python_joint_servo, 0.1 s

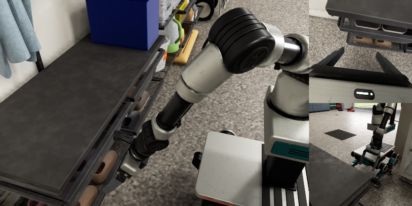R joints -54 61 -24 106 14 -8 31, 543 260 563, 53 0 -85, 0 -100 0, 128. Torso joints 24. Camera 239 756 1320, 24 -75 -62, -95 -31 0
arm.servo_j([-0.944, 1.063, -0.415, 1.845, 0.252, -0.136, 0.550])
arm.gripper.move(0.128)
torso.move(0.024)

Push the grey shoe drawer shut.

finish()
